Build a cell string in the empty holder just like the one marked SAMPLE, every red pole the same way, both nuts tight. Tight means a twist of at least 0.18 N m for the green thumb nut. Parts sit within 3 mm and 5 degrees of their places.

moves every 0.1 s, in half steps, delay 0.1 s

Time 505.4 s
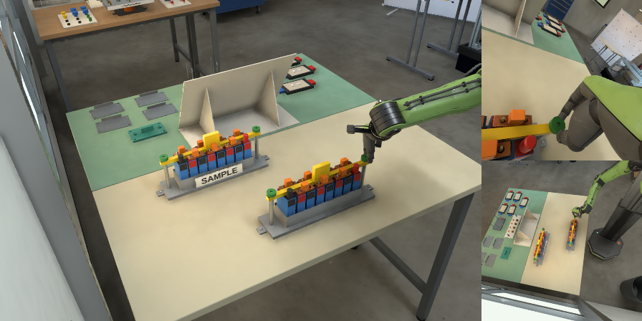C537 R582680498501600502516498599005t507534622i516561624m506545563r490543555e649617483

R496502500500500500500
Rt513532485i506468483
R490500499
hold
Rt515530485i506469484
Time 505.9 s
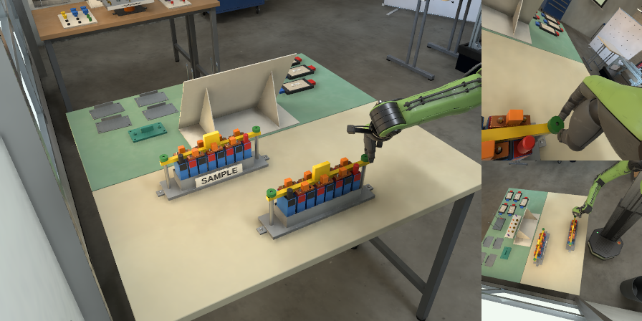C537 R583681498502600502518497598002t507536622i516560624m506545563r490543555e649617483

R498500500500500500500
hold
hold
Rt508526488i506472485
Rt507520491
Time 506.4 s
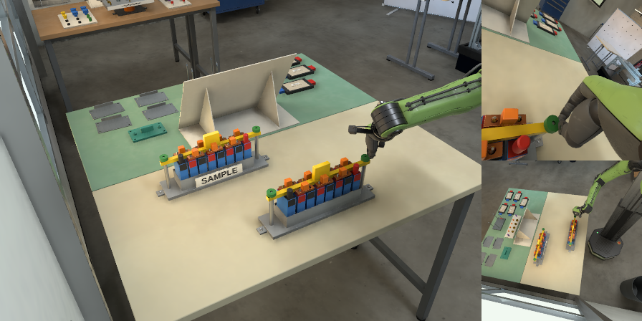C537 R584681498502600503518497598000t512547618i517554622m506545563r490543555e650616484

R486498495t507519491i506472485
Rt508519490i506470483
Rt508519489
Rt508519490i506469482
R486500495t507512495i504476488m500499502r500499502
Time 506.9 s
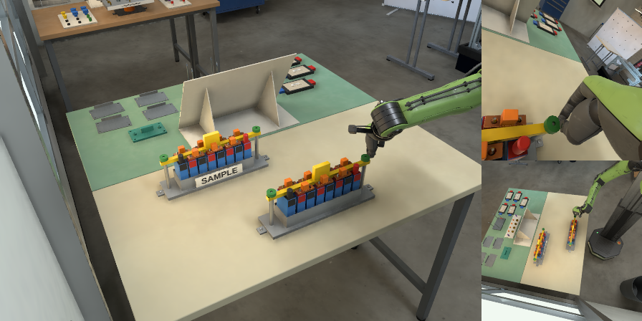C537 R584681498502600503519497598000t510550618i517554623m506545563r490543555e649616484

Rt506492503i501496497m500497504r500497506
Rt504475506i498514501m500499509r500498506
Rt504472506i498517501m500500506r500498507
Rt505469507m500500503r500500506
Rt509475504i499506501m500500502r500500504
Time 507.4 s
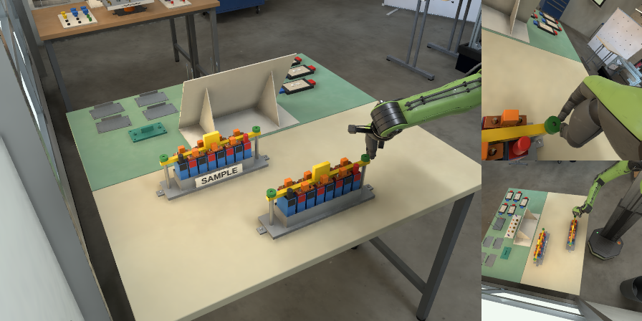C537 R584681498502600502518497598002t508538621i516566625m506543571r490540562e649617483

Rt504491501m500500502
Rt501501499m500500502
Rt499506499m500500502
hold
hold
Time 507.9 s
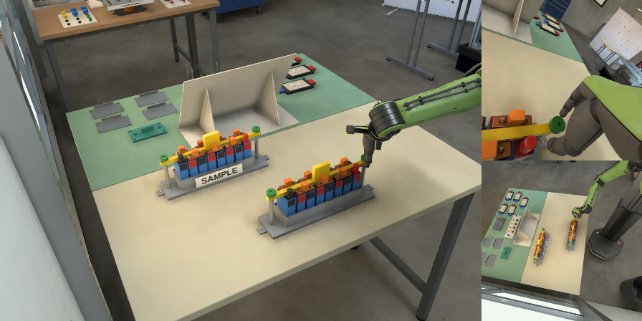C537 R582681498501600502518498598023t516519624i515572626m506543573r490540566e649617483

hold
R492498501498488502500
R482496500498478504500
R484496499498470502500
R492498499498466500500
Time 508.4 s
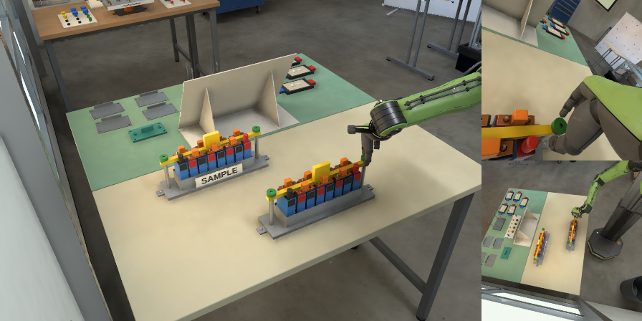C537 R580680498500600501510499600021t515522624i515572626m507543574r490540566e650616485

R498498498498464500500
R500500500500464500500
R500500498500464500500
R498500498500466500500
R498500498500466502500
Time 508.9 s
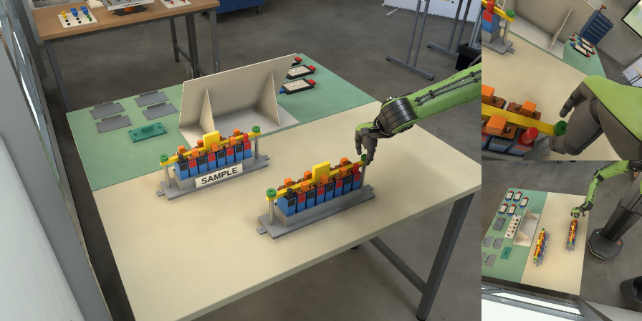C537 R579680498500600501477500597021t515522624i515572626m507543574r490540566e655610490

R498500500500464502500
R500500498500464500500
R500500498500464500500
R500500500500464502500
R498500500500466502500
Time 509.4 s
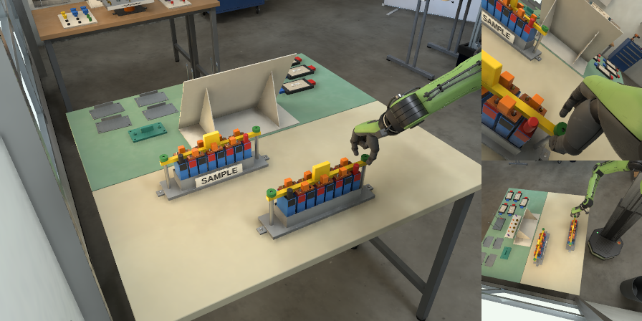C537 R579680498500600501446499584021t515522624i515572626m507543574r490540566e658602496

R498500500500466502500
R500500500498464502500
R500500500498464500500
R500500500500466500500
R500500500500470500500
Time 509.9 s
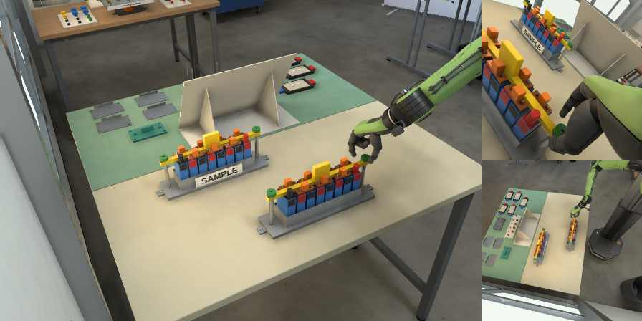C537 R578680498498600500422499562021t515521624i515572626m507543574r490540566e659592503

R500500500498476500500
R500498500498486500500t499502501
R500498502500494500500
R500500500t498502500
Rt498503499
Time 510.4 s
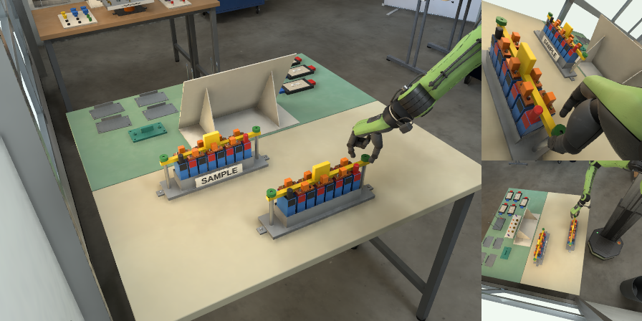C537 R578680498498600499412499547022t516521625i515572626m507543574r490540566e657587506

Rt498504499i500497500
R506502501500500498500t499502500i500494500
R516504503500500496500t499501500i500494500
R514504503i500494500
Ri500494500
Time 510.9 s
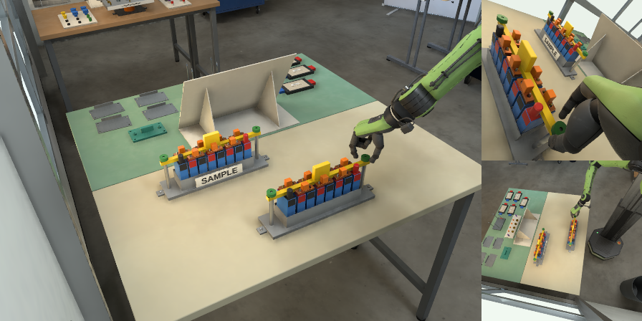C537 R580680498500600499412500547018t516523625i515567626m507543574r490540566e658587506

Ri501494500
Rt500504499i501496499
Rt501516496i502486495m500500498r500500498
R502500498500502500500t502528491i504474488m500500497r500500497
R502498498500512500500t504536484i507464480m500500497r500500497
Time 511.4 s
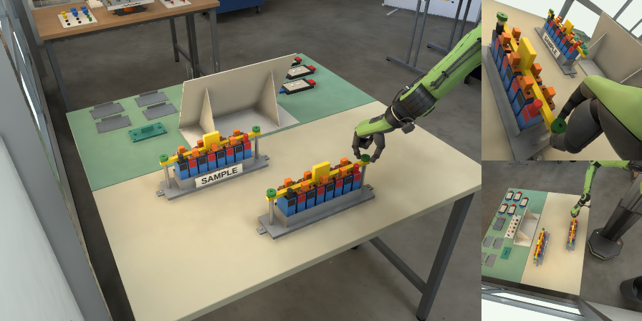C537 R581681498500600499411500547011t515527624i516563626m507543574r490540566e658586506

R502498496500526500500t504535485m500500497r500500497
R500498496500536502500i500466481m500500497r500500497
R502498500500538500500t509533485m500500497r500500497
R502498502500526500500t512534485m500500497r500500497
hold
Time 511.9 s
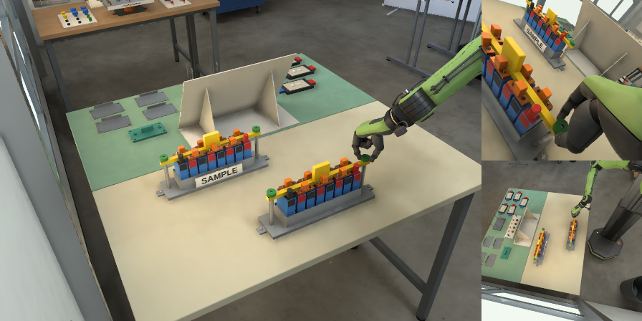C537 R580681497499600499425500566008t508529623i517560625m507543568r490540560e660593502

Rt516534485i505467482m500500497r500501497
R504498502
Rt517535484m500501498
R504496502500514500500t517535484m500501498r500501499
R506496501500528500500
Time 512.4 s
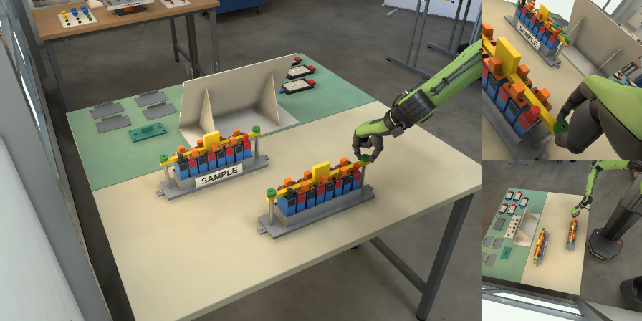C537 R580681497499600499427500569008t508529623i517560625m507544564r490541557e660594501

R506496503502526500500
Rt505531486r500501500
Rt495513494i505469482m500501500
Rt494511495i506470483
R518496498502502498500i506470483
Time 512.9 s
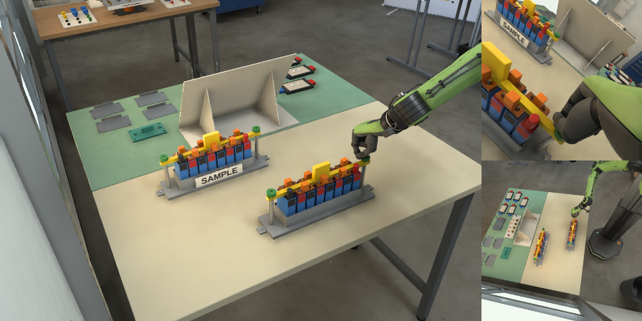C537 R578680498498600499437500578000t526553615i517553623m507545563r490543556e659598499

Rt494512494i506468481
Rt494512494i507467481
Rt494513493i507467480
R520496500t494513493i507466480
R520492498t494514492
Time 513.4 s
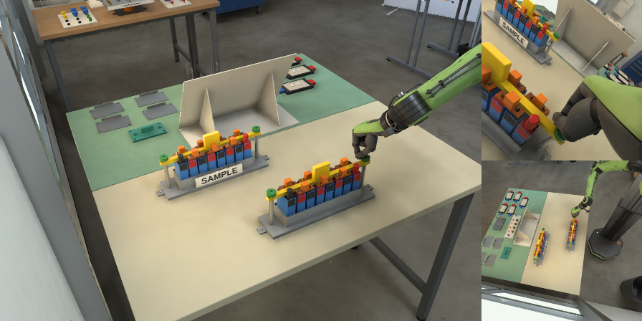C537 R578680498498600499438500578000t526554616i517553624m507545563r490543556e659598499

R520490498
Rt494514492i508464478
Rt494514492
R508496497500500500500i508463478
Rt494514491
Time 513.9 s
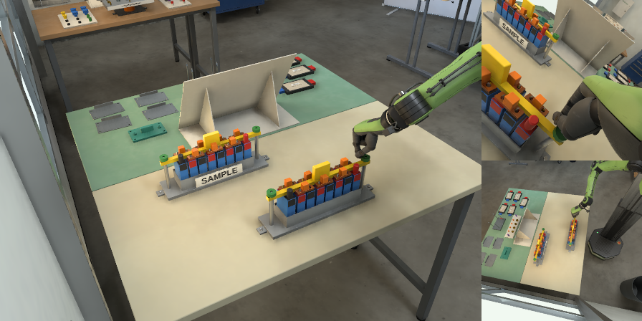C537 R578679498498600499438499578000t526555616i516553625m507545563r490543556e659597500

R510496497500500500500t494516491
Ri508464477
hold
R512494495t494517490i508464478
R512480495502500500500i508464477
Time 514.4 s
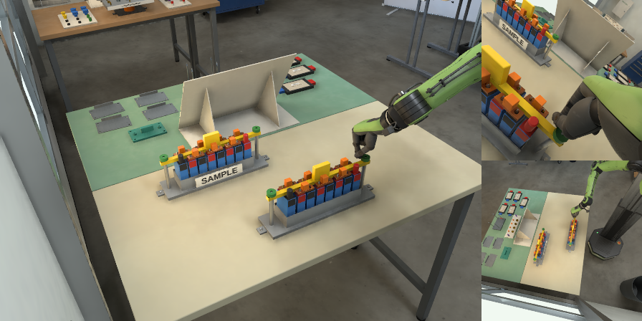C537 R578679498497600499438499578000t527554617i517551625m507545563r490543556e659597499

R512468495502500502500i508463477
R510474497i508465478
Ri507471481
Rt492518489
hold
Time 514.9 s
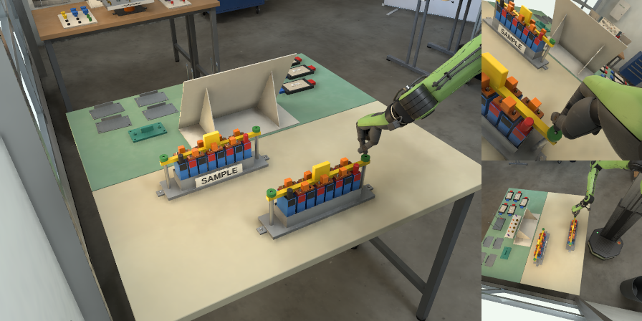C537 R580674497496600501438497578000t528553618i518543622m507545563r490543556e658592503

hold
hold
Rt494515491i505475484
Rt493499499i502493495m500499504r500499504
Rt491478506i498519503m500498508r500499506
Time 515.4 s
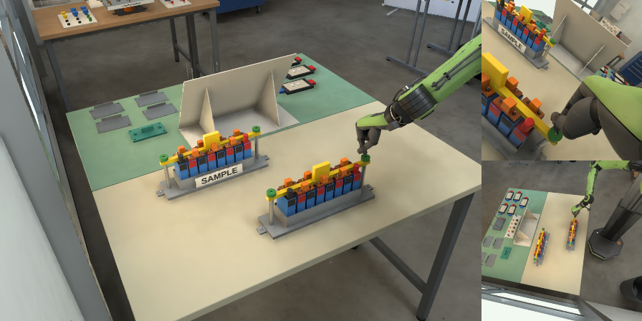C537 R579675497496600500438497578000t529553618i518543622m507545563r490543556e658592503

Rt489470507i497526503m500500508r500498508
Ri497525503m500500506r500498506
Rt492485502i499514501m500499503
Rm499500502
Rm499500501
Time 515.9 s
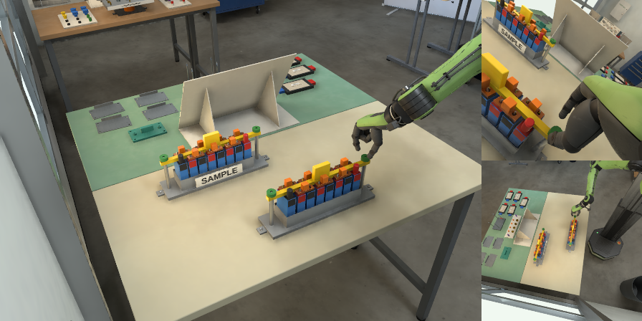C537 R579675497496600500438497578018t517524625i515570625m507544573r490540565e658592503

Rm500500501
hold
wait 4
R500500500500496500500
R502502500500490498500
R506506501502484496500
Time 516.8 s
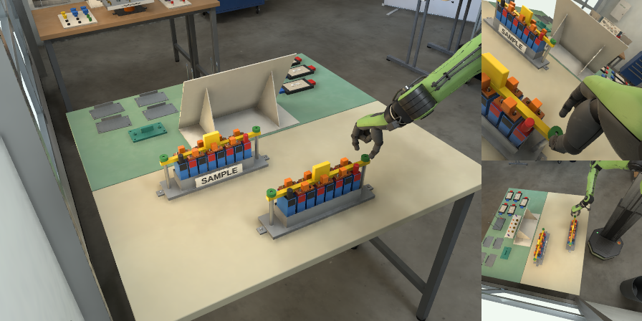C537 R579675497496600500437497578020t515522624i515572625m506543574r490540566e658592503

R508510501500480496500
R506516501500482496500
R504524500500488496500
R502524498500494498500
hold
